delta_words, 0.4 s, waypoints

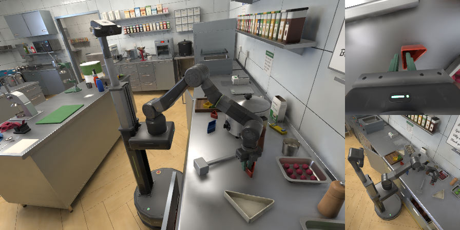R 304 679 610, 0 100 0, 97 0 24, 19. Base. Camera 715, -5 48 88, 99 11 0

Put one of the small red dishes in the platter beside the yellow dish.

R right 1 up 7 tipaway 0 close 19
